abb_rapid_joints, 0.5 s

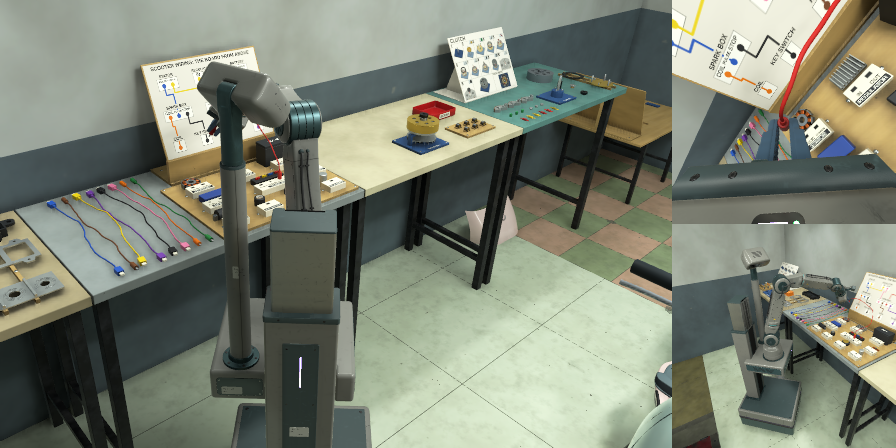R joints -12 8 13 96 27 37 15, 563 303 1069, 46 55 -69, 6 -80 -59, 13. Torso joints 347. Base. Camera -1247 -33 1808, 86 -2 -50, 0 -100 4
MoveAbsJ [-12.5,8.0,13.2,95.5,27.1,36.9,14.6], vmax, fine, tool0;
g_MoveTo 12.7;
Set_torso [346.7];
Set_base [0.0,0.0,0.0];

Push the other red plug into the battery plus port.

MoveAbsJ [-1.7,15.6,12.1,85.4,20.5,38.2,-20.5], vmax, fine, tool0;
g_MoveTo 0.1;
Set_base [-0.1,0.0,0.0];
